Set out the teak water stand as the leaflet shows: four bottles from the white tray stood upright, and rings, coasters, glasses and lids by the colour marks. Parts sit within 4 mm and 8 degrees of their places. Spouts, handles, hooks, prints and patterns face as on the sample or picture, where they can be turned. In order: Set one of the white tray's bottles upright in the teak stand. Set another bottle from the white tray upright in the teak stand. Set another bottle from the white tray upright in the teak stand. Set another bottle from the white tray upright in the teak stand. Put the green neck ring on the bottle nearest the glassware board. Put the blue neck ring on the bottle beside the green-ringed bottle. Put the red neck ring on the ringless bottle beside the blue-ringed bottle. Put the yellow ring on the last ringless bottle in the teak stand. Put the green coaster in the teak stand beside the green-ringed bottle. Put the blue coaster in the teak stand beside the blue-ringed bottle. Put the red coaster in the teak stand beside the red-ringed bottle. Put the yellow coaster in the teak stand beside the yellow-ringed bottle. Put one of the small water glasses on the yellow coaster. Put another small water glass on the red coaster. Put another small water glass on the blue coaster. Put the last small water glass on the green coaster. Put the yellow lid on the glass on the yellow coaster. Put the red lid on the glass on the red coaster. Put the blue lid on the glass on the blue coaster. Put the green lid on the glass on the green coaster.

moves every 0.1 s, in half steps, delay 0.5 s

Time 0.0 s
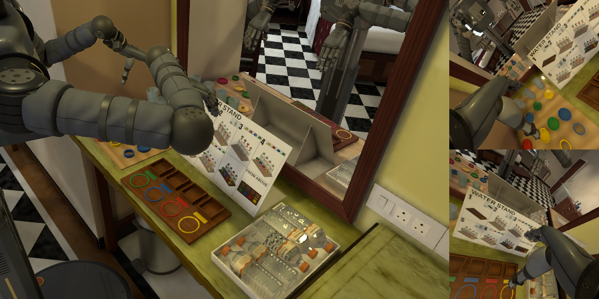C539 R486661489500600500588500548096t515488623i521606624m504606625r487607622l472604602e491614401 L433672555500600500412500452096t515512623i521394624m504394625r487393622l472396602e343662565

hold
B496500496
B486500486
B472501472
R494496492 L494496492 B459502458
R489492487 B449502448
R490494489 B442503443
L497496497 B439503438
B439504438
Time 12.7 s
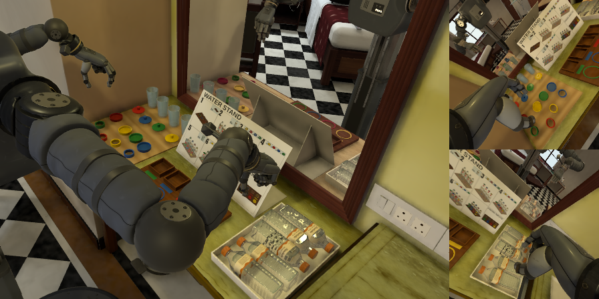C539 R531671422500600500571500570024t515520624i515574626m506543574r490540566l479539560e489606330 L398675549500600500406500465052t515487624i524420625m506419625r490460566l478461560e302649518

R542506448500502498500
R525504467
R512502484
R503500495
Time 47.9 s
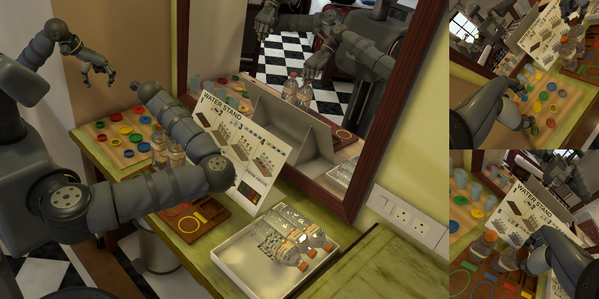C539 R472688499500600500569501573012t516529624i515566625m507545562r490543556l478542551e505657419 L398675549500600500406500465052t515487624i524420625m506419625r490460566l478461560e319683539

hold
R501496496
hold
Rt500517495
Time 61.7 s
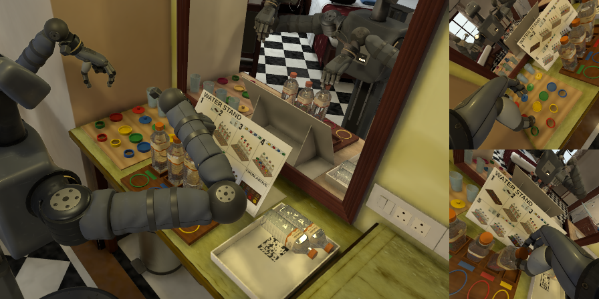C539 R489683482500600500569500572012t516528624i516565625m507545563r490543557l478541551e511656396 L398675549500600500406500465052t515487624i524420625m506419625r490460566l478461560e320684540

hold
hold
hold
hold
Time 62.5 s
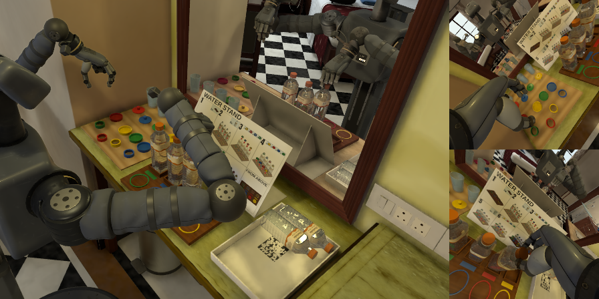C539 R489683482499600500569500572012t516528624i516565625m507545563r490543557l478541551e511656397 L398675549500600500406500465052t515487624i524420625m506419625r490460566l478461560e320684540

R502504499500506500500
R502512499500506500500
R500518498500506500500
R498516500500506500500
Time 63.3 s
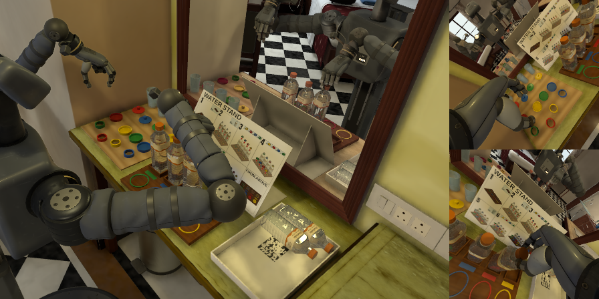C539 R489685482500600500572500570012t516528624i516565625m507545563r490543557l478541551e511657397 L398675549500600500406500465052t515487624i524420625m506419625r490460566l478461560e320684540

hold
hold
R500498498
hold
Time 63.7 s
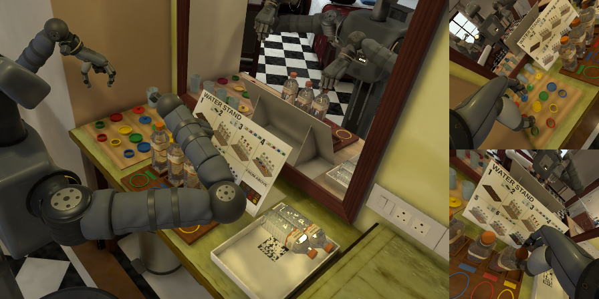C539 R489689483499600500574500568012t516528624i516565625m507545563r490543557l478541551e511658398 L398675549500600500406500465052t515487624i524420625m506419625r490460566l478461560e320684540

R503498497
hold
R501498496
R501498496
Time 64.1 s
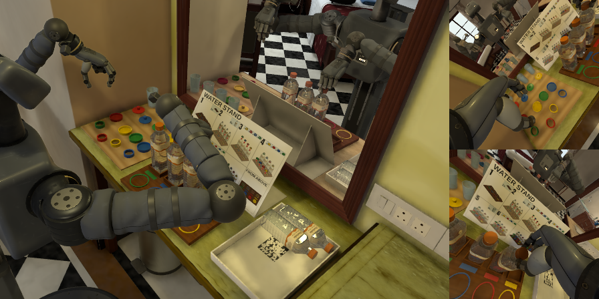C539 R488689483500600500574501568012t516528624i516565625m507545563r490543557l478541551e511659399 L398675549500600500406500465052t515487624i524420625m506419625r490460566l478461560e320684540

hold
R500496498
hold
hold
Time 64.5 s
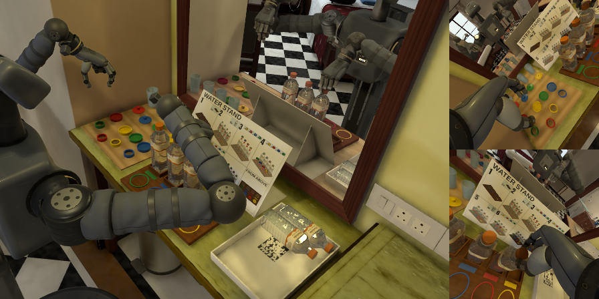C539 R489689483499600500574501568012t516528624i516565625m507545563r490543557l478541551e511659398 L398675549500600500406500465052t515487624i524420625m506419625r490460566l478461560e320684540

R500500500500502500500
R500502498
R500504498
R500504498
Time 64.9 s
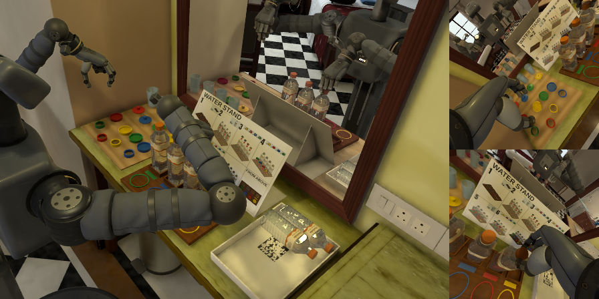C539 R489689482499600500574501568012t516528624i516565625m507545563r490543557l478541551e512659397 L398675549500600500406500465052t515487624i524420625m506419625r490460566l478461560e320684540

R500504498
R500506498t501514496i501487496r500500499
R500504498t500505499i500496499r500500499
R499504498t500499500i500501500r500500501
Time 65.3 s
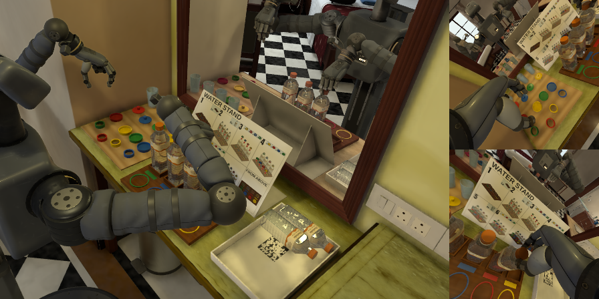C539 R489690482499600500574501567012t516528624i516565625m507545563r490543557l478541551e512659397 L398675549500600500406500465052t515487624i524420625m506419625r490460566l478461560e320684540

Rt500498500i501502500r500500501
Rt500496500i501503500
R499498498t500496500i500504500
R499492498t499494500i499506500m500499505r500499502l500499504
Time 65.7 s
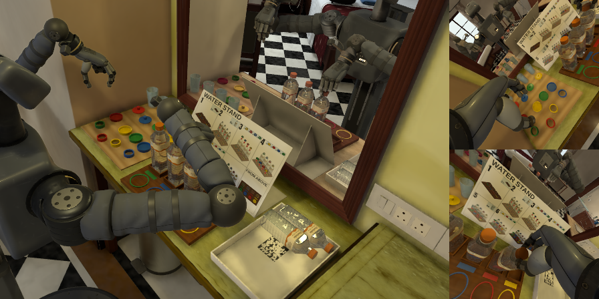C539 R490691482500600500574500567012t516528624i516565625m507545563r490543556l478541551e512660397 L398675549500600500406500465052t515487624i524420625m506419625r490460566l478461560e320684540

R500492500t499496500i499504500m500498507r500498505l500499503
Rm500499509r500499504l501498506
Rm500500506r500497504l501500503
Ri500501500m500501504r500499504l500500503
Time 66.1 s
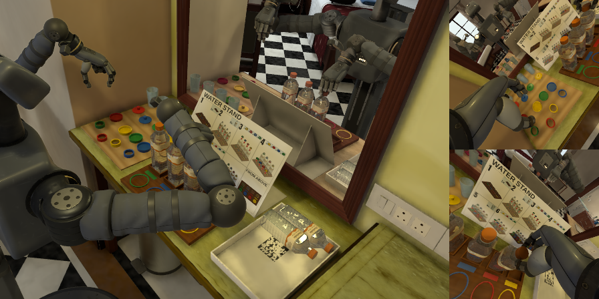C539 R489692482500600500574500567016t516525624i516568625m507545563r490543557l478541551e512660397 L398675549500600500406500465052t515487624i524420625m506419625r490460566l478461560e320684540

Rr500498503l500500502
Rr500500502
R498500501500496500500m500500501r500500502
R495500505500492500500l501500501
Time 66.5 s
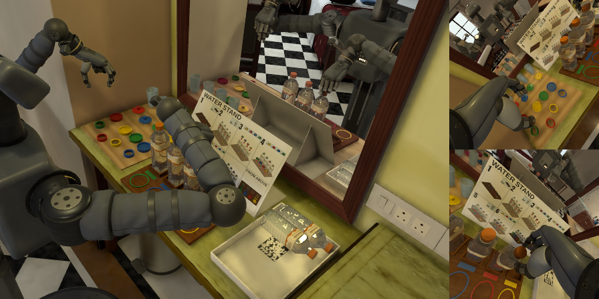C539 R489691482499600500574501567023t515520624i515573625m507543570r490542561l478540555e512660397 L398675549500600500406500465052t515487624i524420625m506419625r490460566l478461560e320684540

R495502505500492500500
R495502505500492500500
hold
hold
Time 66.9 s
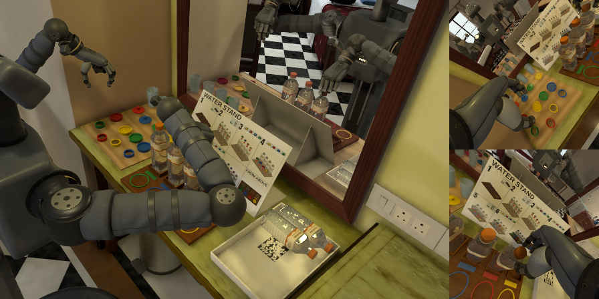C539 R489691482499600500574501567024t515520624i515574625m507544573r490540565l478540558e512660397 L398675549500600500406500465052t515487624i524420625m506419625r490460566l478461560e320684540

hold
Rt500505500i500496500
hold
Ri500496500
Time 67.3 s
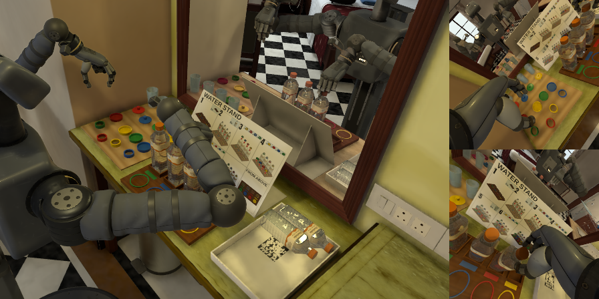C539 R488691483500600500570501571024t515520624i515574625m507544574r490540566l479540559e512660397 L398675549500600500406500465052t515487624i524420625m506419625r490460566l478461560e320684540

Rt500504500i500496500
Rt500504500i500496500
Ri500496500
Rt500504500i500501500
Rt500502499i500497499
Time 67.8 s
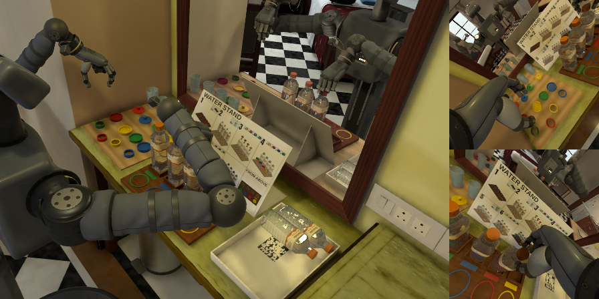C539 R488691483499600500570501572019t515523624i515571625m507544574r490540566l479540559e512660397 L398675549500600500406500465052t515487624i524420625m506419625r490460566l478461560e320684540

Rt500508498i501491498m500500498r500500498l500500499
Rt500507498m500500497r500500497l500500497
Rm500500497
R500500500t500508498m500500497r500500497
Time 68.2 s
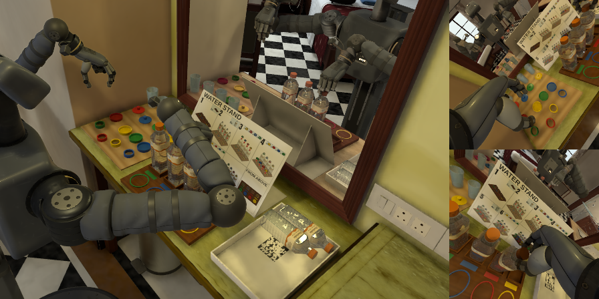C539 R488691483499600500570501572014t516527624i515568625m507544574r490540566l479540559e512660397 L398675549500600500406500465052t515487624i524420625m506419625r490460566l478461560e320684540

Ri501492498m500500497r500500497l501501498
Ri501491498m500500497l501501498
Rt501509498m500500497r500500497l500501498
Rm500500497r500500497l500500498
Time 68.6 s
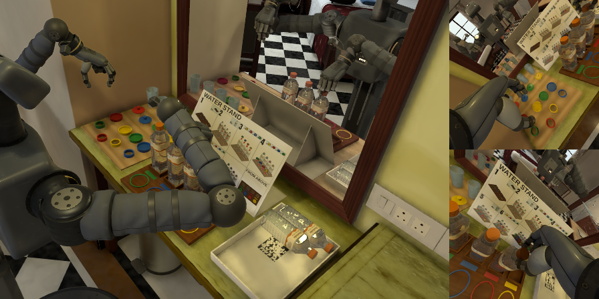C539 R488691483499600500570501572012t515528624i516567625m507544573r490540565l479540558e512660397 L398675549500600500406500465052t515487624i524420625m506419625r490460566l478461560e320684540

R500498500m500500497l500500498
R500494498m500500497r500501498l500500498
R500490500m500500497
R500486500t501510497i501489497m500501498r499501498l500501499
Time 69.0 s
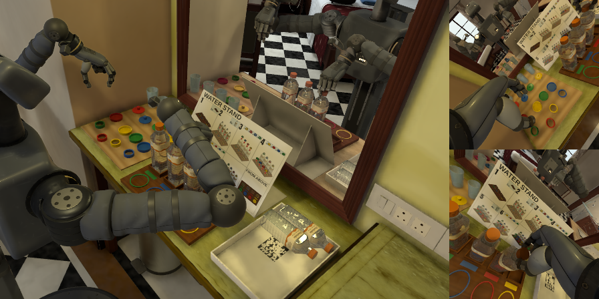C539 R488691483500600500570501572012t515528624i516567625m507544568r491540561l479540555e512660397 L398675549500600500406500465052t515487624i524420625m506419625r490460566l478461560e320684540

R500484500t501512497i502488497r499501499l500501499
R498486500t501514496i502486496m500501499
R498488501t501516495i502484495r500502499
Rt501517495i502483495
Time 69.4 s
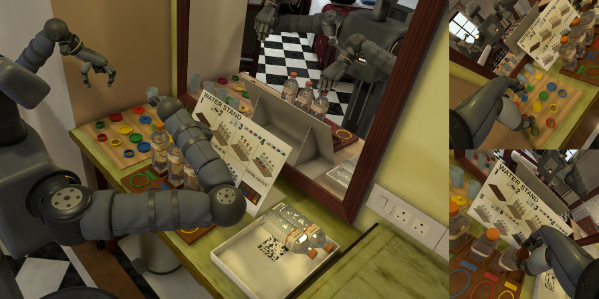C539 R488691483499600499570501572012t516528624i516567625m507544565r491540558l479541552e512660397 L398675549500600500406500465052t515487624i524420625m506419625r490460566l478461560e320684540

Rt501518495i502482495
R498496501
R498498501
hold
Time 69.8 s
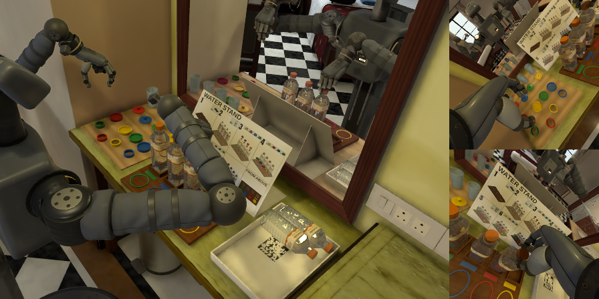C539 R488689483499600500570501572012t516529624i516566625m507545563r490541557l478542551e512659397 L398675549500600500406500465052t515487624i524420625m506419625r490460566l478461560e320684540

R500498498
R501498496
R501498496
R503498497
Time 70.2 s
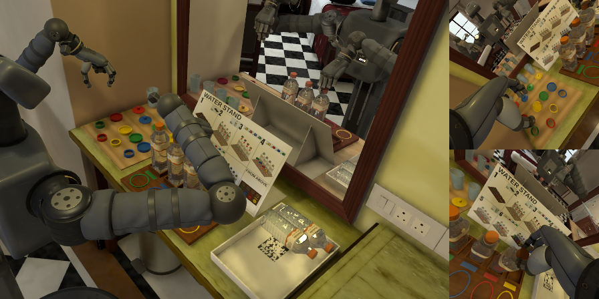C539 R488688483499600500570501572011t516529624i515566626m507545562r490543556l478542551e511659398 L398675549500600500406500465052t515487624i524420625m506419625r490460566l478461560e320684540

R503498497
hold
R500496498
R500496498
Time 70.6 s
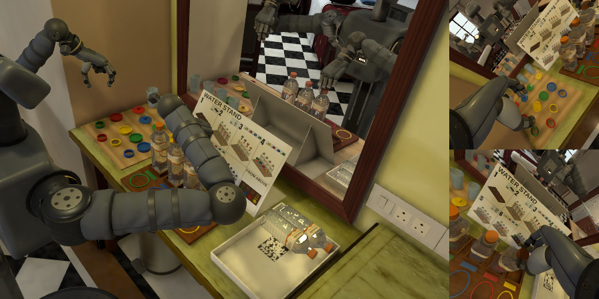C539 R488689483499600500570501572011t516529624i515566626m507545562r490543556l478542551e512659398 L398675549500600500406500465052t515487624i524420625m506419625r490460566l478461560e320684540

hold
hold
hold
hold
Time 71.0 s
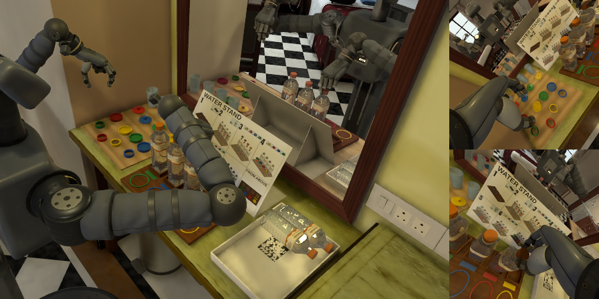C539 R489689483499600500570501572011t516529624i515566626m507545562r490543556l478542551e512660397 L398675549500600500406500465052t515487624i524420625m506419625r490460566l478461560e320684540

R500500500500498500500
R500502500
R500504498500496500500
R500504498
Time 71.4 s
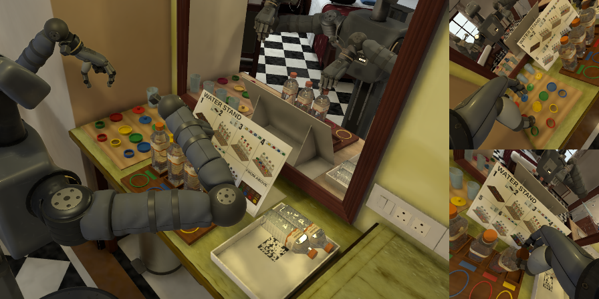C539 R489689483499600500570501572011t516529624i515566626m507545562r490543556l478542551e512660397 L398675549500600500406500465052t515487624i524420625m506419625r490460566l478461560e320684540

R500504500
R498506500500498500500t501513496i502486496
R498506500t500504499i501495499
R499504498t500499500i500501500
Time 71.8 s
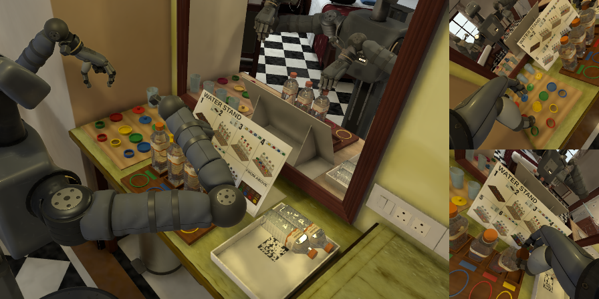C539 R489690483499600500569501572011t516529624i515566626m507545562r490543556l478542551e512660396 L398675549500600500406500465052t515487624i524420625m506419625r490460566l478461560e320684540

R499504498t500498500i500502500
Rt500497500i500504500
R500498498t500497500i500504500
R500492500t500493500i500506500m500499505r500499502l501498502
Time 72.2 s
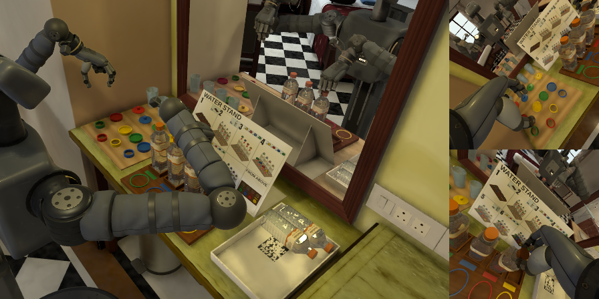C539 R489691483499600500567501574012t516529624i515566626m507545562r490543556l478542551e512661396 L398675549500600500406500465052t515487624i524420625m506419625r490460566l478461560e320684540

R498492500i500504500m500499506r500498506l500498505
R498496500t500496500m500500506r500499504l500499504
Rt500499500m499500506r500499503l500499503
Rm499500505r500500502l500500502
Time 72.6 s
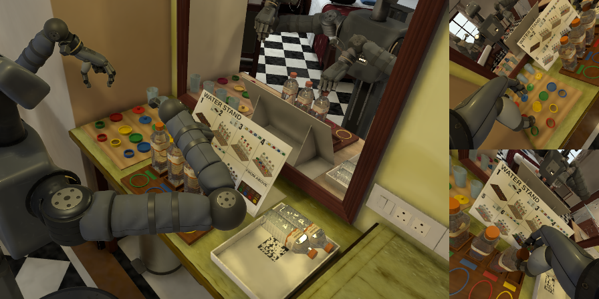C539 R489691482499600500567501574017t516525624i515569626m507545562r490543556l478542551e512661395 L398675549500600500406500465052t515487624i524420625m506419625r490460566l478461560e320684540

R500498500m500499504e501494496
R502484499m500500502r500500502l501500502e498482500
R510472494m500500502r500500502l501500502e500484492
R537488476m500500501r500500502
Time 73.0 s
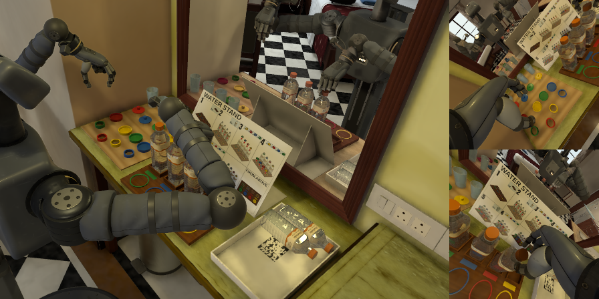C539 R489690482499600500567501574024t515519624i515574626m507544569r490541561l478540555e512661395 L398675549500600500406500465052t515487624i524420625m506419625r490460566l478461560e320684540

R568516459r500500502l500500502
R587532447500502500500
R590536444r500499501
R588536445r500499501
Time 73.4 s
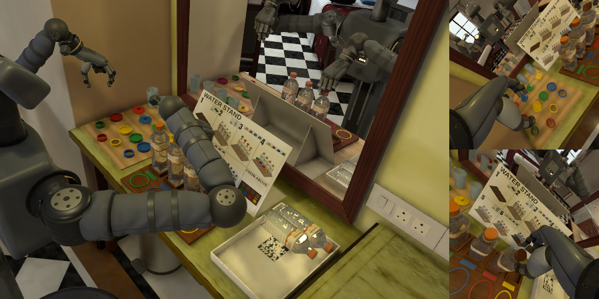C539 R489688482499600500567501574024t515520624i515574626m506543573r490541563l479539557e512659395 L398675549500600500406500465052t515487624i524420625m506419625r490460566l478461560e320684540

R587534447500502498500e489512421
R587534447
R589536448500502500500
R589536448500502500500
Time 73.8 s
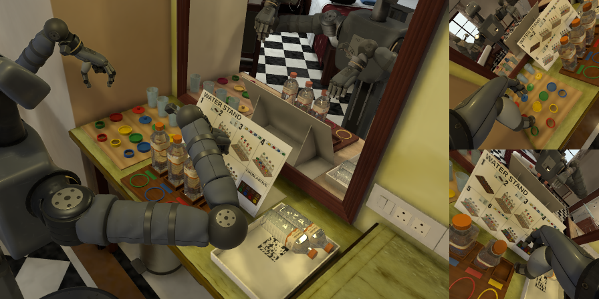C539 R504691473499600499568501573024t515520624i515574626m506543574r490541565l479539560e512662383 L398675549500600500406500465052t515487624i524420625m506419625r490460566l478461560e320684540

R587536447
R587536447500502500500
R587534447
R587534447502502499500
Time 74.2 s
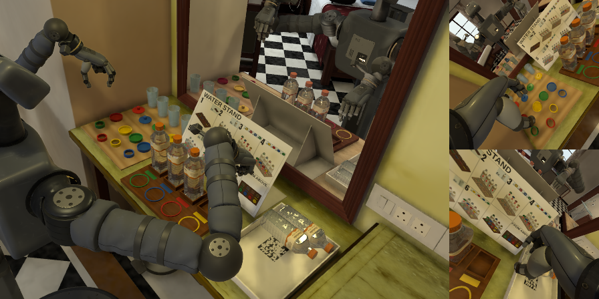C539 R523699462500600499569501573024t515520624i515574626m506543574r490540566l479539560e510665366 L398675549500600500406500465052t515487624i524420625m506419625r490460566l478461560e320684540

R588536445500504498500
R588536445e495502488
R587536447e499502498
R587536447e501502502
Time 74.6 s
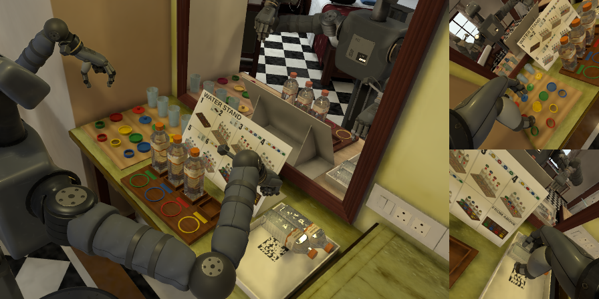C539 R542707451499600499569501572024t515520624i515574626m506543574r490540566l479539560e506668356 L398675549500600500406500465052t515487624i524420625m506419625r490460566l478461560e320684540

R585536449500502500500
R575528457
R558522465500502498500
R536514478
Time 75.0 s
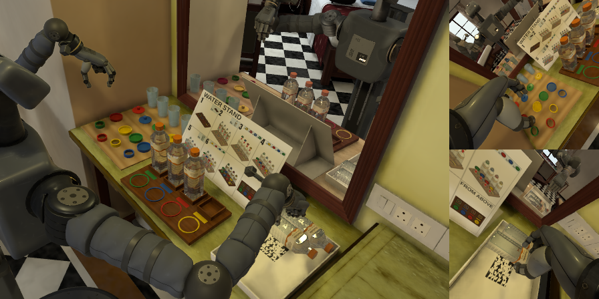C539 R561715439499600500571501571024t515520624i515574626m506543574r490540566l479539560e505669352 L398675549500600500406500465052t515487624i524420625m506419625r490460566l478461560e320684540

R517508490
R505502495
hold
R500500500
